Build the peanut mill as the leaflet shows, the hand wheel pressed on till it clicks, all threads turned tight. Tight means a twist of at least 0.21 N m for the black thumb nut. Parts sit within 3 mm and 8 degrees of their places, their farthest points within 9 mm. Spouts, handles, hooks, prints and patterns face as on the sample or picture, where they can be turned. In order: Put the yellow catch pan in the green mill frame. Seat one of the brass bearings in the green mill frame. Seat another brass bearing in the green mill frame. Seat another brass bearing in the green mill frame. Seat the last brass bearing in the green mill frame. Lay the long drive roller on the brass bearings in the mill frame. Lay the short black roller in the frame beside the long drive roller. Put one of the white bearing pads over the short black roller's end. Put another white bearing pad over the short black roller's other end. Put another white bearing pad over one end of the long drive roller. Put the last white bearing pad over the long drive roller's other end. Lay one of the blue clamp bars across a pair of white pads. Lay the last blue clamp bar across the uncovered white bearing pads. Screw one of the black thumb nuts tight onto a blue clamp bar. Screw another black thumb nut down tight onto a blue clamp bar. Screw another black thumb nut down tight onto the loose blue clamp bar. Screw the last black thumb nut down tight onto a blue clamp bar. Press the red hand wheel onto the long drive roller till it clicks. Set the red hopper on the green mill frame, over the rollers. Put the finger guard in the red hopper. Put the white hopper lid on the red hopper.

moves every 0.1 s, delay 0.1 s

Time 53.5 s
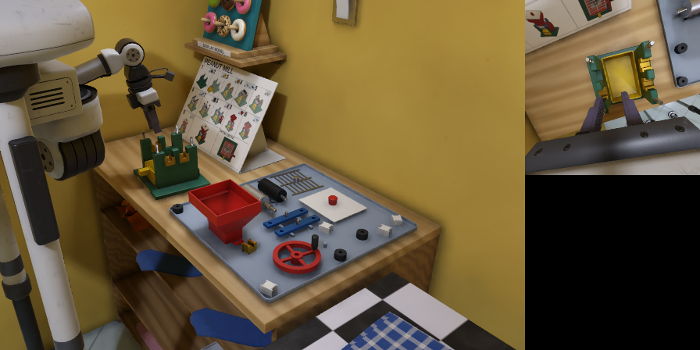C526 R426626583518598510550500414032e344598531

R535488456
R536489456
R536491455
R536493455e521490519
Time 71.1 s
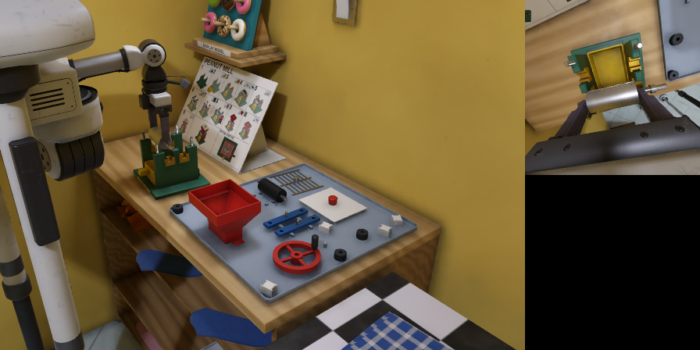C526 R429630580500600499551499414085e350583538

hold
R500504499500501500500
R501509499
R500511499
R500511500
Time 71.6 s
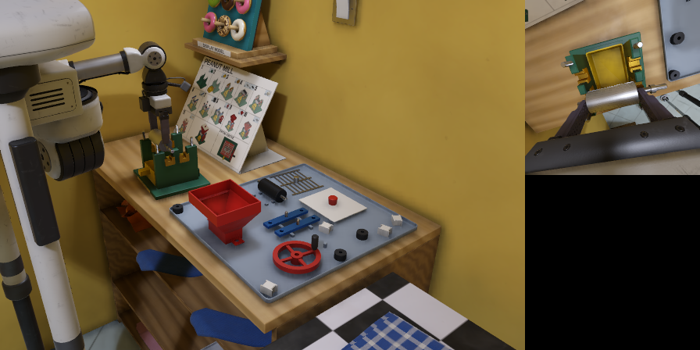C526 R429632580500600499550500413085e350584538

R500513500
R500514500
R500513500
R500509500
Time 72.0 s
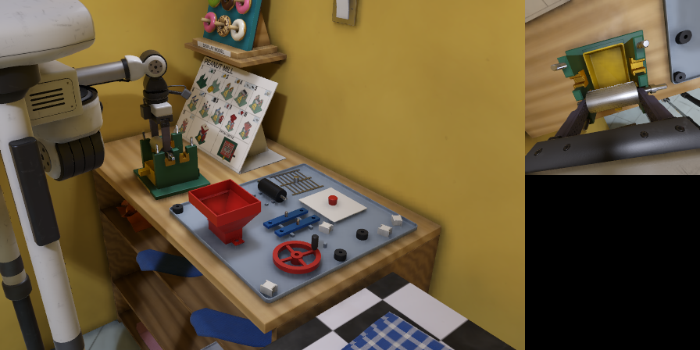C526 R429637580500600499550500413085e350587538

R500504500
hold
hold
R500500500500500501512
hold
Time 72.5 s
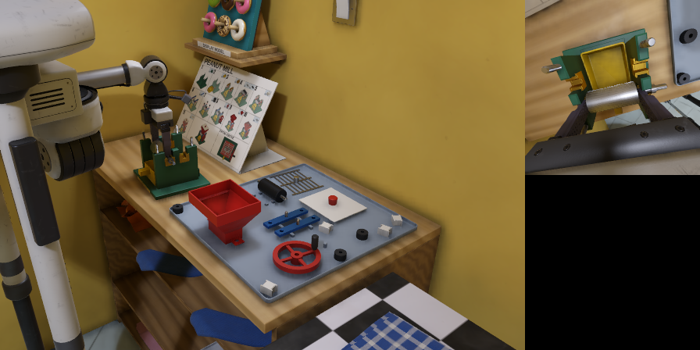C526 R429640580500600499550500413085e350588538

hold
hold
hold
hold
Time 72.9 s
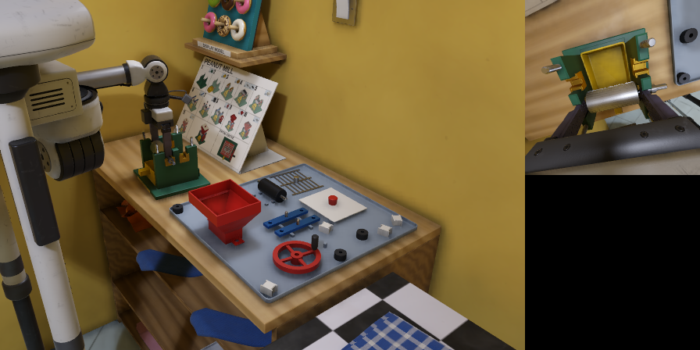C526 R429640580499600499550500413097e350588538

R500498500
R500489500
R501479499
R508471497
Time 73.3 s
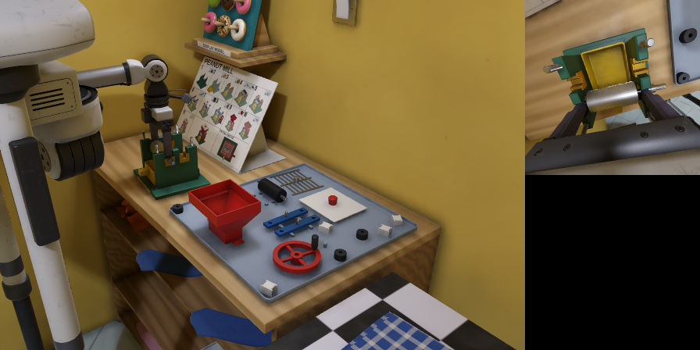C526 R429639580499600499550500413097e350587538

R519469494500499500500
R535476490
R547486487500499500500
R554493484500498500500
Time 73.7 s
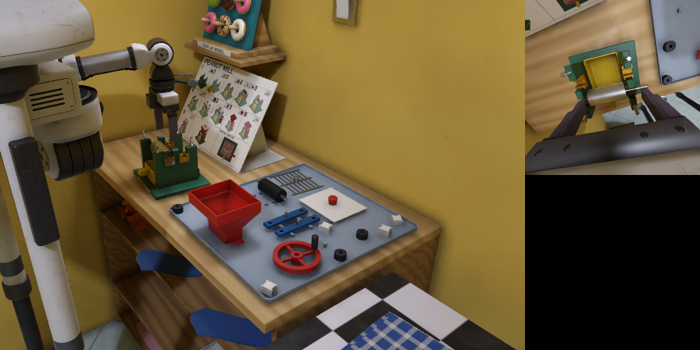C526 R436627577499600500551500414097e355580542

R556496484
R556498484
R556499484500498499500e548499521
R556502484
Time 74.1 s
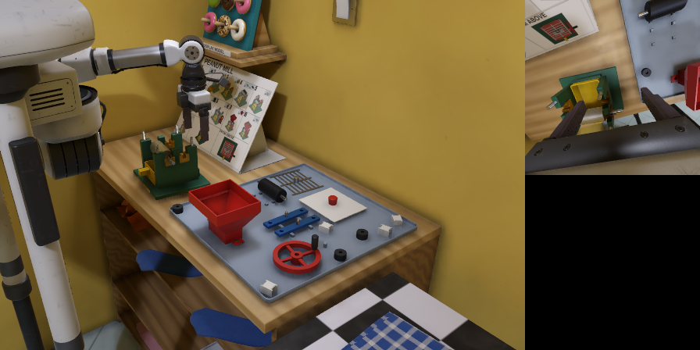C526 R459625571499600500552500415097e372577551

R555506484500498500500
R553513484
R552519485500498500500
R550526486500498499500
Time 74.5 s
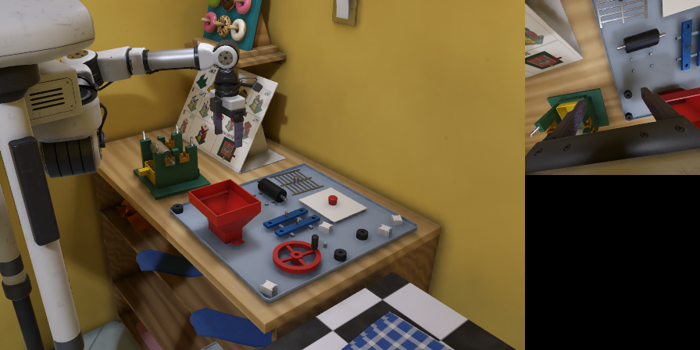C526 R481628564498600500554501416097e393577558

R547530486
R542533487500499499500
R537532489
R528526492500499500500
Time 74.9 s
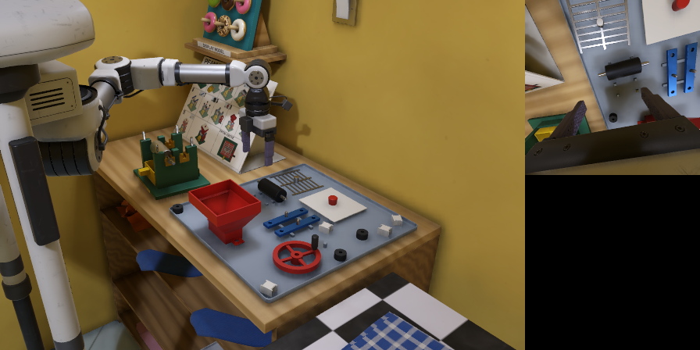C526 R501639559499600499556500417097e411582560

R518517495500499500500
R509508498
hold
hold
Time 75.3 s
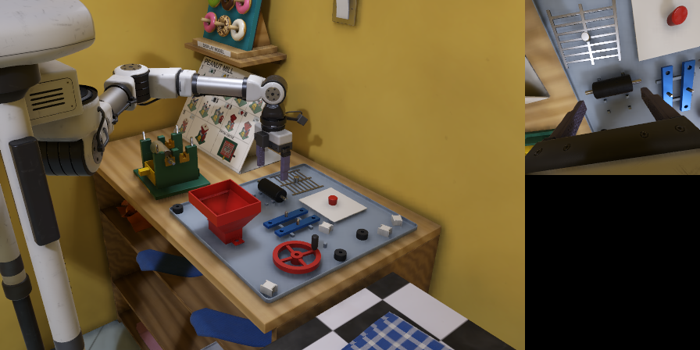C526 R509647556498600499557500418097e420586559

hold
hold
R499509501501499499500
R499518501
R499524500
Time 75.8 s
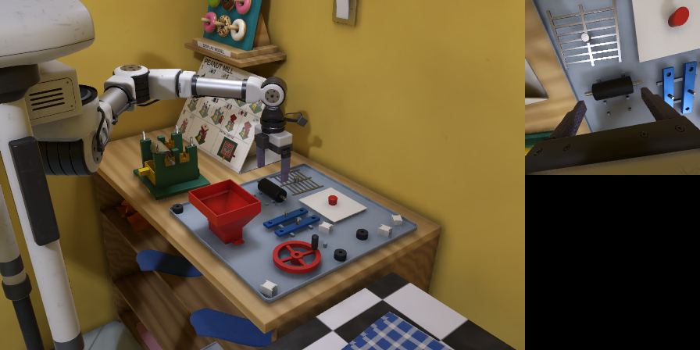C526 R509650556499600500558500419097e420586560

R501524500
R500519500
R500513500
R500506500
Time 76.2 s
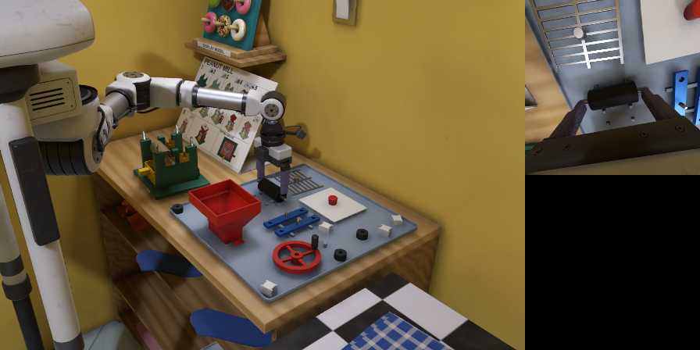C526 R509658556500600500558500419097e420591560

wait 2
R500500500500500500460
R500500500500500500460
R500500500500500500460
hold
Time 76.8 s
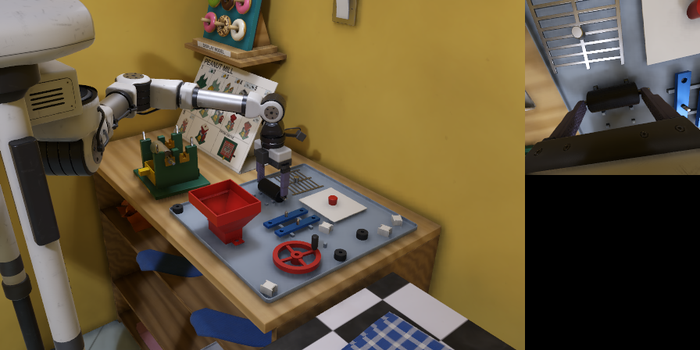C526 R509659556500600500558500419097e420591560

R500500500500500500460
R499500500500500500490
R499500500500500500490
R499500500500500500490
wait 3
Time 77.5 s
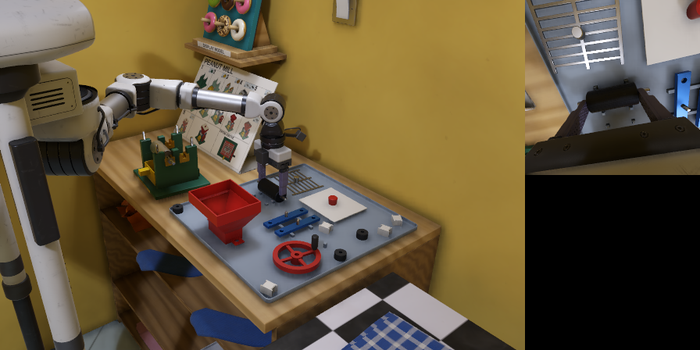C526 R509659556500600500558500419085e420591560

hold
R499491500
R498481501
R495467502
R489457504
R482451507500501500500e482479500
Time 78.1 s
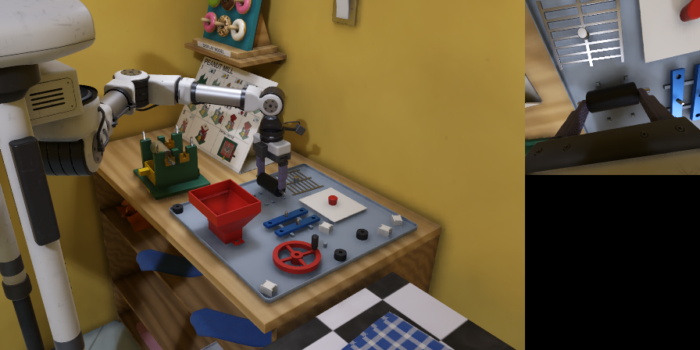C526 R508653557500600500558500419085e418588560

R476450510
R472452511500502500500
R470453512
R466457514
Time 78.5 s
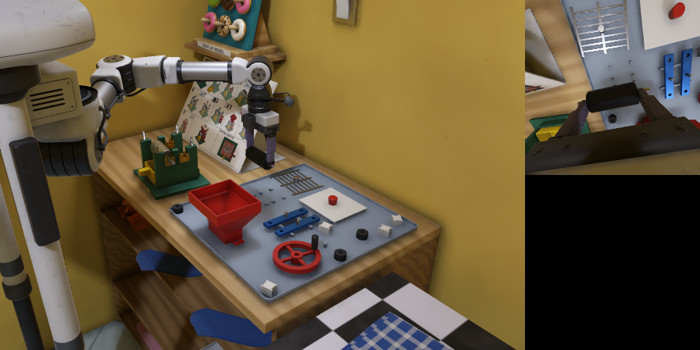C526 R499633560500600500557500418085e409579559

R462461516500501500500
R457469518500502500500
R454475519
R451484520500501500500
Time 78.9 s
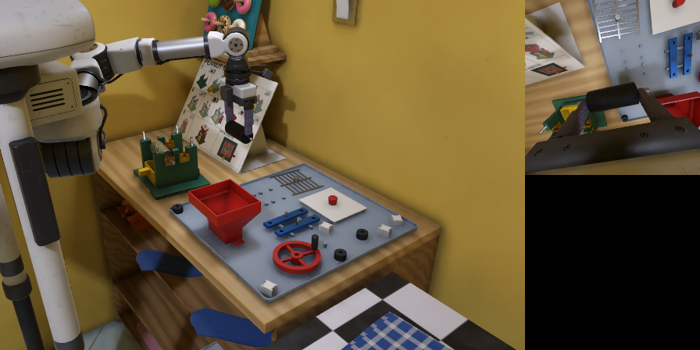C526 R484618567500600500555500417085e395572557

R449491521500501500500
R448496521500501500500e458498485
R448499521500501500500e458492481
R448502521500502500500e462495481
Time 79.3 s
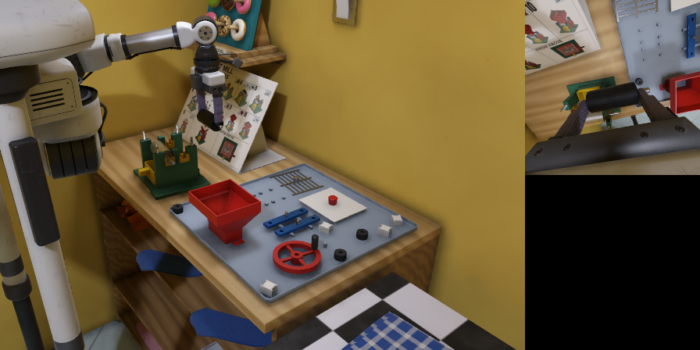C526 R463613575501600500554500416085e378571552

R449507520
R456518518500501501500
R465528514501501501500
R481532508
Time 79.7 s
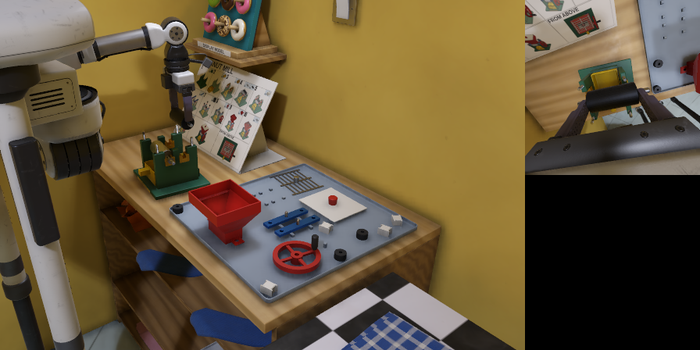C526 R443617583501600500552500415085e362572545

R493528503500501500500
R500517500
R500508500
R500502500
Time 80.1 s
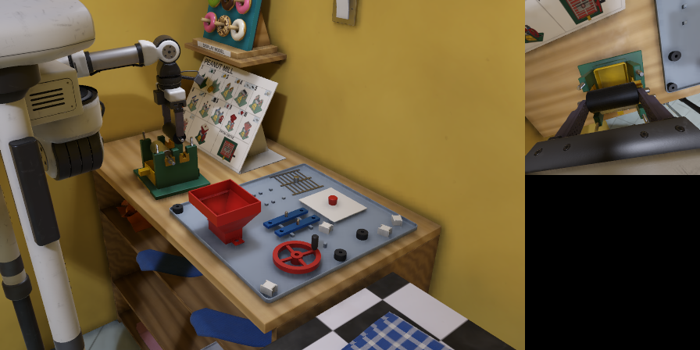C526 R438628585500600500551500414085e359578544

hold
R500500499
hold
hold
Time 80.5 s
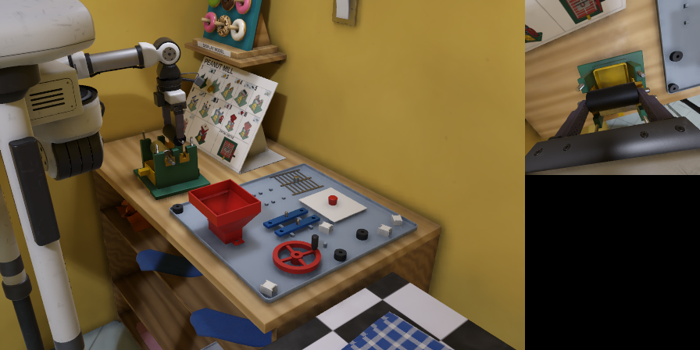C526 R438629585500600500551500414085e358579544

hold
R500504500
R501509499
R501512499
R500510500
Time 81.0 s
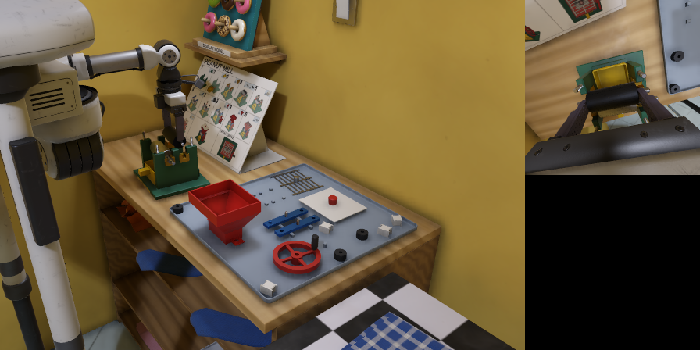C526 R438632585500600500551500414085e358580544

R500512500
R500515500
R500514500
R500509500
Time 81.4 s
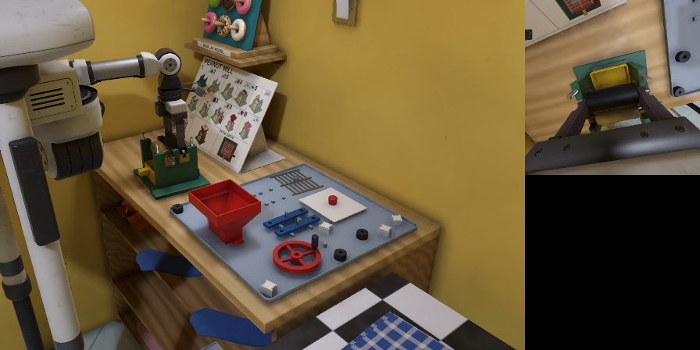C526 R438637585500600500551500414085e358582544

R500504499
hold
hold
R500500500500500500512
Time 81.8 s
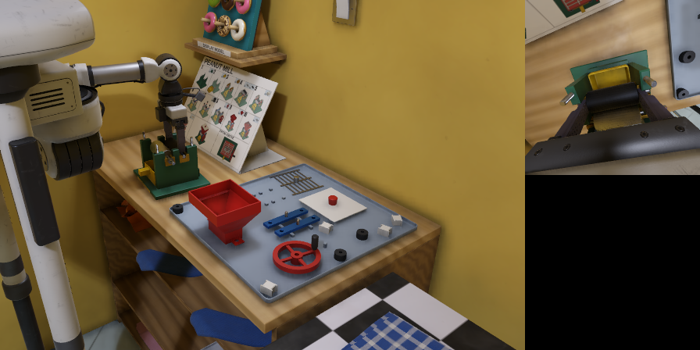C526 R439640585501600500551500414085e358584544

hold
hold
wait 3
R500498500
R500489500
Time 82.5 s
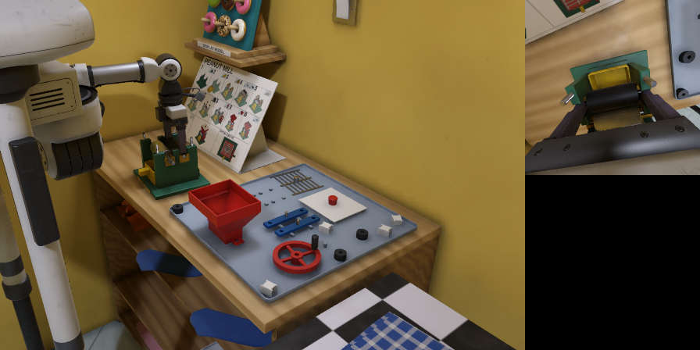C526 R439640585501600500551500414097e358584544

R500478500
R505468498
R514465494500500500460
R531474486500499500460
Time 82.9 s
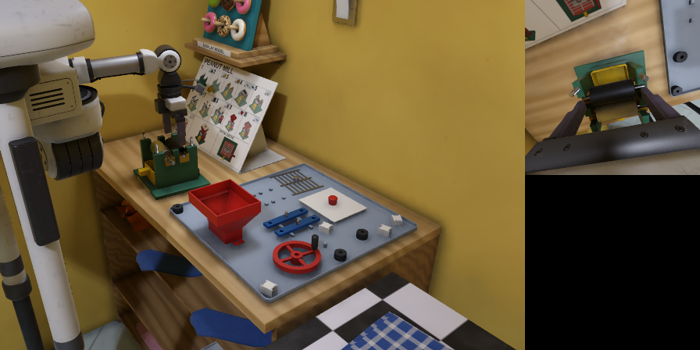C526 R439632585501600500551500414097e359580544

R545487480500498500460
R553496476500497500500
R555499476500496499460
R554500476500495498460e540499517
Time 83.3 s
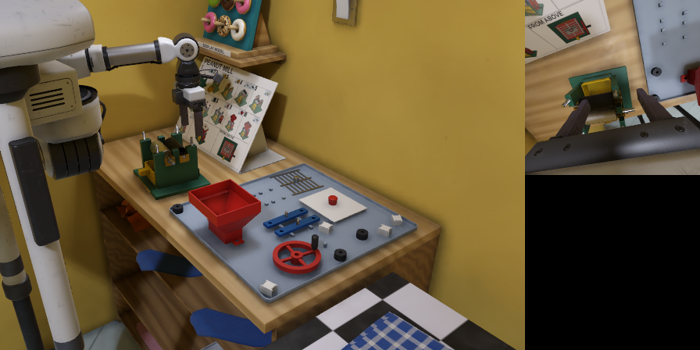C526 R455625578500600501553500415076e370574549

R554501476500494498472e543501516
R555504476501492498500
R555506476501490497500
R554507476501487497500
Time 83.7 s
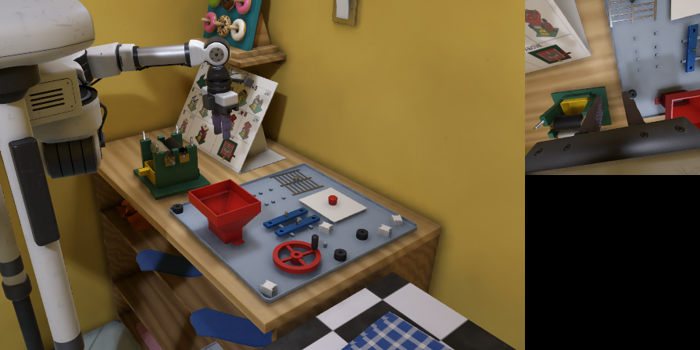C526 R477626568502600501560500420034e387574556

R554509477501485496500
R554511477501482495500
R554513477501481494500
R554512477500480494500
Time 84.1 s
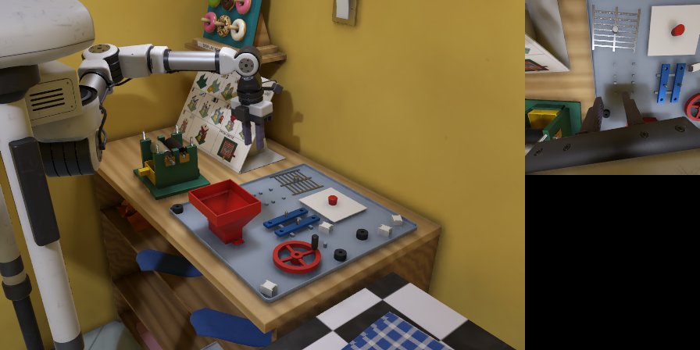C526 R500629558506600504576498435034e406573559

R553513477500480494500
R553513477500479494500
R554513477500479494500
R554513477499480493500
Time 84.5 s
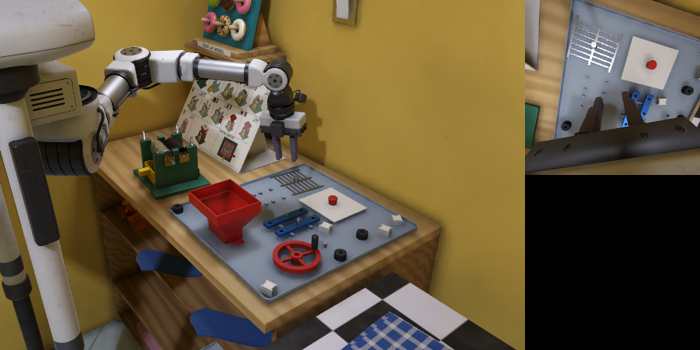C526 R521635549512599507591492459034e425575558

R554513478499480493500
R553513478499481494500
R553513477499484495500
R553513477499490496500
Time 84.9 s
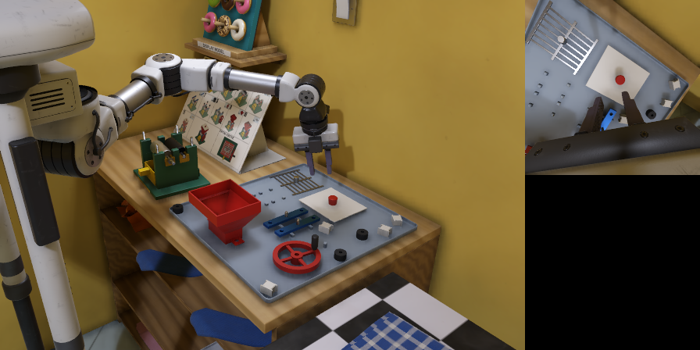C526 R543640539518598510598483486034e445578552

R553513477
R553513477
R553513477
R551513478
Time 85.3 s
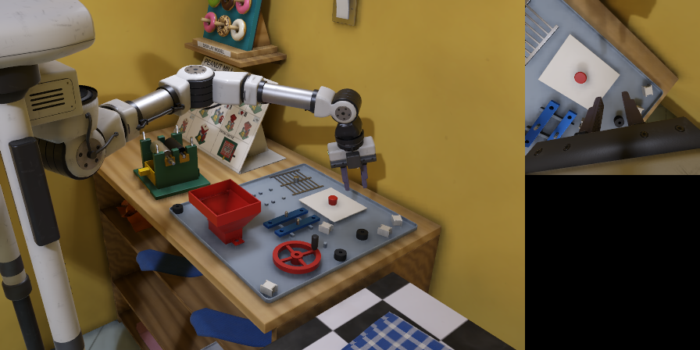C526 R565646529520597511598480495034e465583540

R547512480
R535509485
R522506490
R511502497
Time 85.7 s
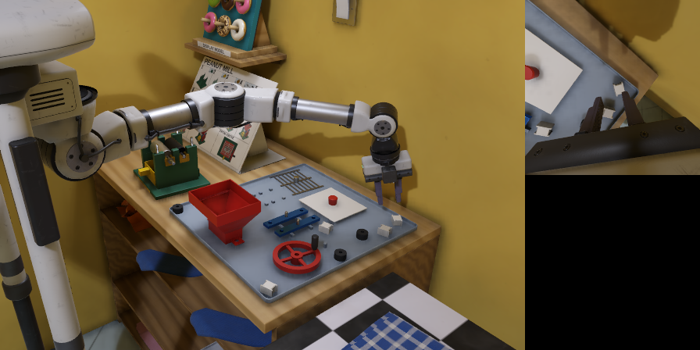C526 R584651521520597511598481495034e482588523

hold
hold
hold
hold
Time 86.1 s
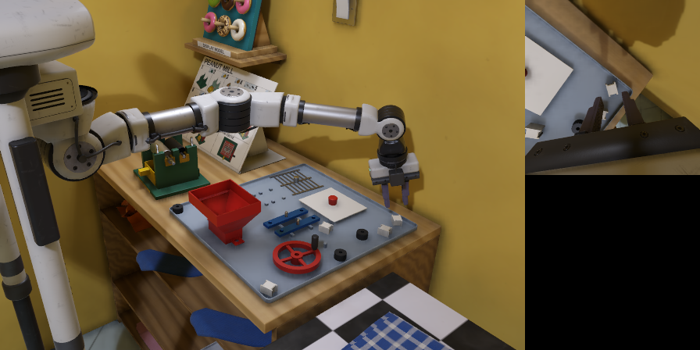C526 R587651520520597511598480494034e485589520

R502509501500499500500
R503518502
R505525502
R505524503
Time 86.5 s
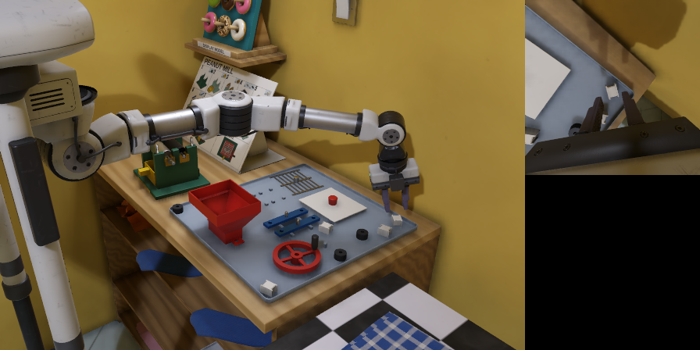C526 R587656520520597511598480495034e485591519

R504520502
R503513502
hold
R500502500
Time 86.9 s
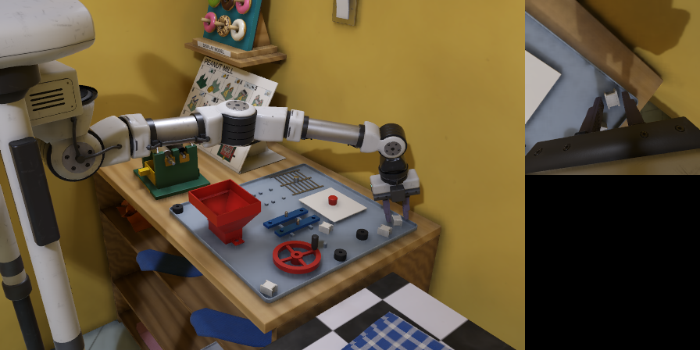C526 R589663521520597511598480495034e487595515

hold
R500500500500500499466
hold
hold
hold
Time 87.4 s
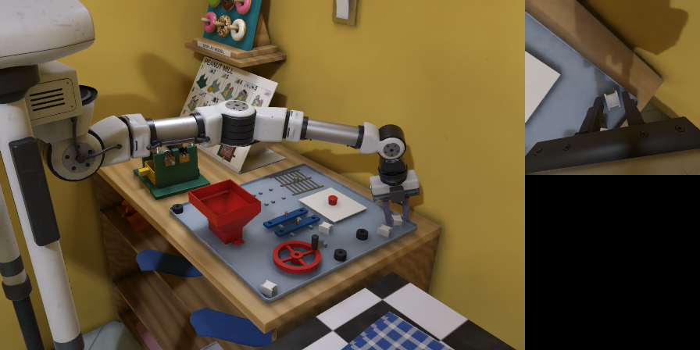C526 R589663521521597511598479495028e487595516

hold
hold
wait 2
R500491500
R497481502
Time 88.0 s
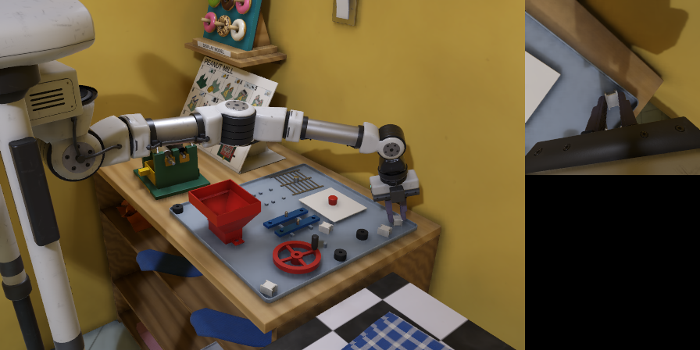C526 R589663521521597511598479495021e487595516

R485472507500502501500
R472471514500505501500
R460474520500507501500
R452479523500509501500
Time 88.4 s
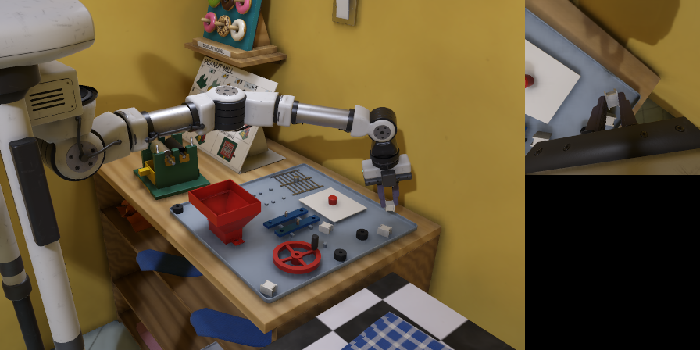C526 R582652525521597511597480491021e481590524

R448483524499509502500
R448484524499510502500e451492539
R448485524500510502500
R448484525500510501500
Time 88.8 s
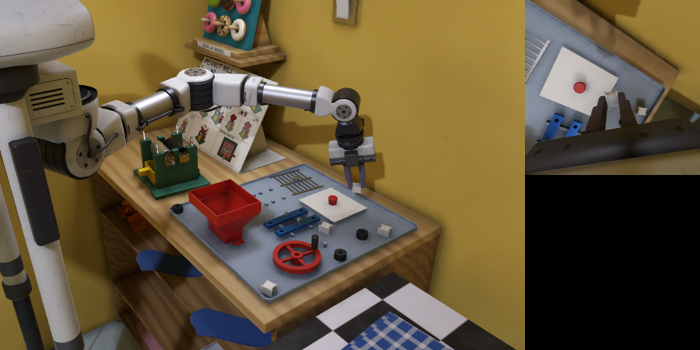C526 R561645535521597508596481478021e462584543

R448484525500509501500
R448484525499509501500
R448485524499510502500
R448484525500510502500
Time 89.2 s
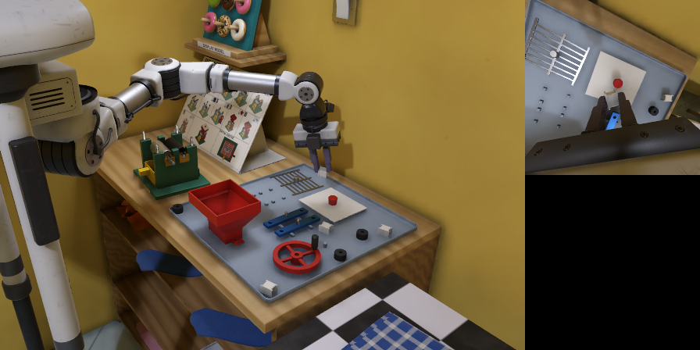C526 R540639545521598505592482466021e441580554

R449484525500509501500
R449484525500509501500
R449484524500510501500
R448484524500510501500
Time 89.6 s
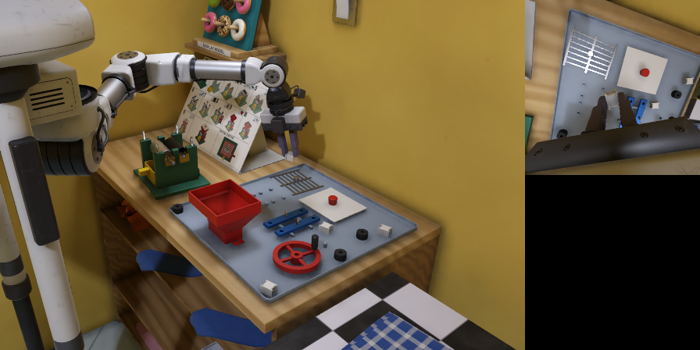C526 R519632555520598503587483454021e420577559

R449484525499509500500
R449485525499509500500e453504497
R449486524500509501500
R449486524500510501500
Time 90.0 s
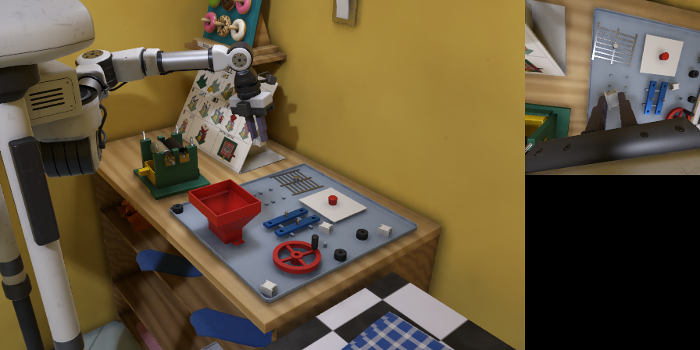C526 R498626565521598499580483443021e399577559

R448488525500510500500
R447490525500509500500
R448492525500509500500
R448494525500509501500
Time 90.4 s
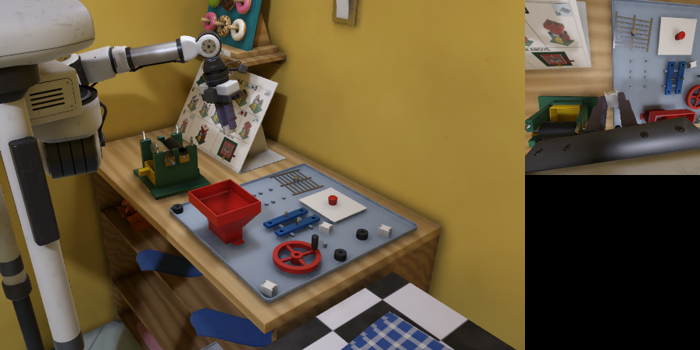C526 R477621575520598496572483432021e381578555

R447497525500509500500
R447499525500509500500
R447501526500510500500
R448504525500510500500
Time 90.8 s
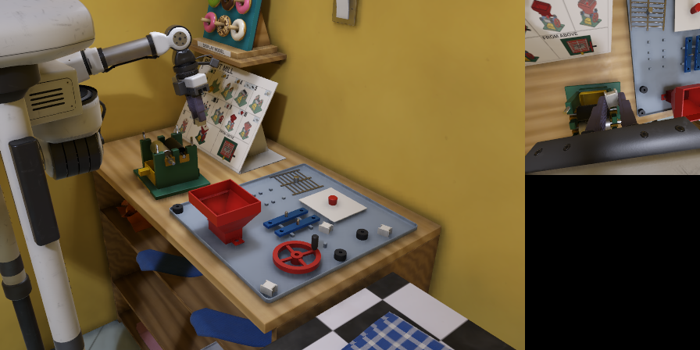C526 R455620585520598494562482424021e367580549

R448508525500510500500
R452513523500509500500
R464518517500507500500
R479521510500504500500
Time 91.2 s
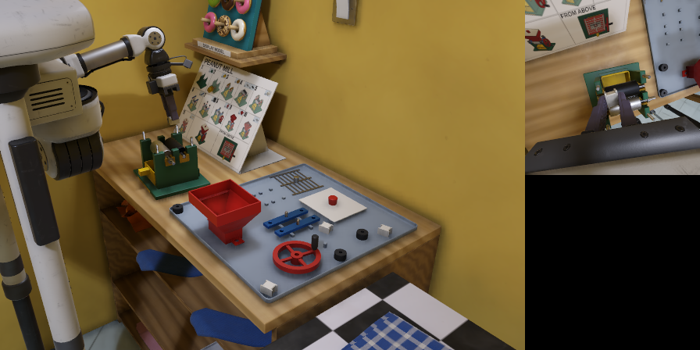C526 R435623595520598490551481416021e357584544

R491516504
R497509502
hold
R501502500
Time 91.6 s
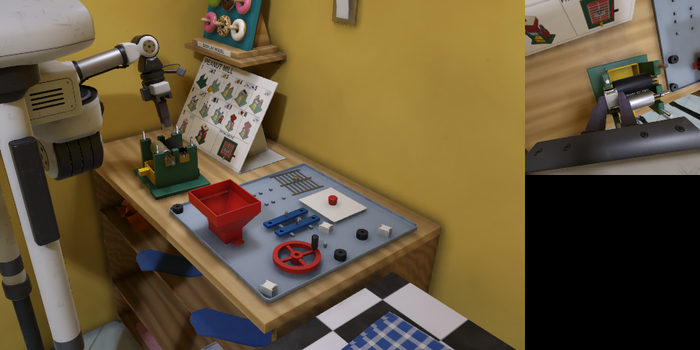C526 R431629597520598490549481415021e355588542

hold
hold
R500500500
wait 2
R500506500500501501500
R500512500
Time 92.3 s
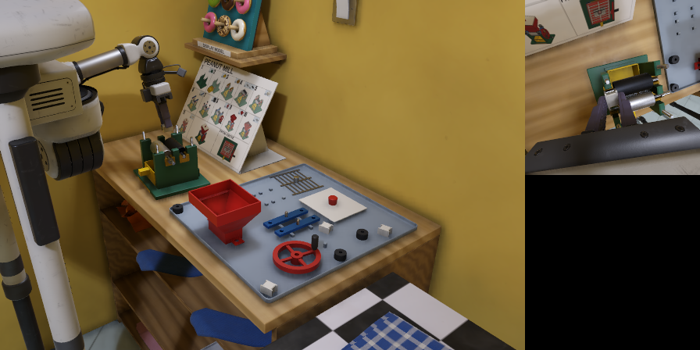C526 R431629597520598490549481415021e355588542

R500515500
R500513500499500500500
R500511500
R500510500
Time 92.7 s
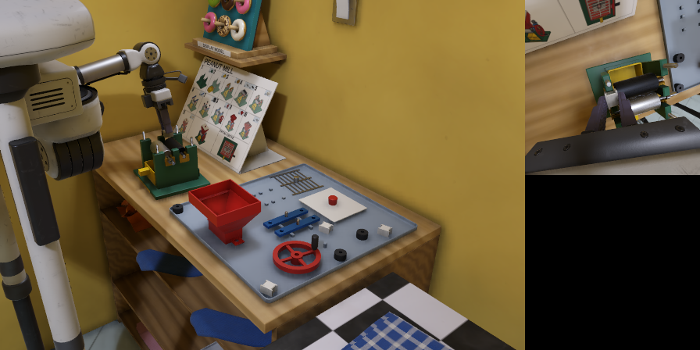C526 R431635597519598489548481415021e355591542

R500507500
hold
hold
hold
